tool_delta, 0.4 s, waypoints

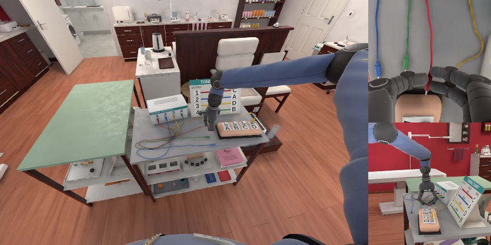R 166 699 649, -1 100 9, -10 -9 99, 3, tips 0 -14 158, 15 10 160, -15 11 160. Base. Camera 755, 0 72 70, 100 0 0

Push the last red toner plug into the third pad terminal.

R459478455467517538497t500504498i500497498m500497498 B500500501
